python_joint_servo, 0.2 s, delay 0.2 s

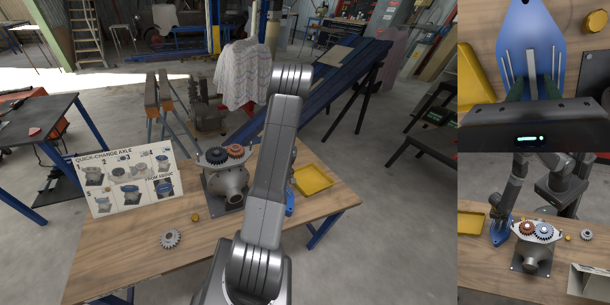R joints 1 53 96 0 31 -35, 514 -71 66, 0 0 -100, -55 83 0, 40. Torso joints 464. Camera -87 22 793, 72 20 -67, 27 -96 0
arm.servo_j([0.014, 0.920, 1.682, 0.007, 0.540, -0.607])
arm.gripper.move(0.040)
torso.move(0.464)

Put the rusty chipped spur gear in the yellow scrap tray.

arm.servo_j([0.008, 0.732, 1.678, 0.006, 0.733, -0.464])
arm.gripper.move(0.080)
